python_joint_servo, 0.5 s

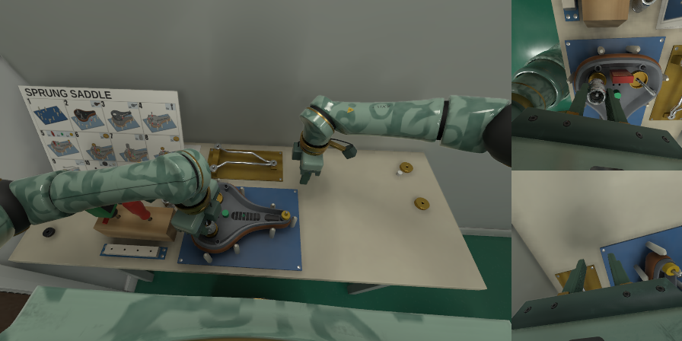R joints 84 23 -108 85 -121 80 -45, 479 -111 82, -1 0 -100, -100 4 1, 41. L joints 50 39 -75 128 95 -121 18, 306 133 107, 0 -1 -100, 97 -25 0, 31. Torso joints 379. Base. Camera 123 5 615, 56 4 -83, 6 -100 0
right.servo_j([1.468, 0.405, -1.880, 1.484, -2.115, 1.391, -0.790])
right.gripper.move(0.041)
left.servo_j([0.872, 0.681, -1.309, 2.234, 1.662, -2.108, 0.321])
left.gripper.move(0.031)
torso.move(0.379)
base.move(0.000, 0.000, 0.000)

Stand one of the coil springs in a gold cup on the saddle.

right.servo_j([1.465, 0.403, -1.881, 1.481, -2.115, 1.390, -0.791])
left.servo_j([0.891, 0.613, -1.386, 2.190, 1.660, -2.225, 0.438])
left.gripper.move(0.023)
torso.move(0.380)
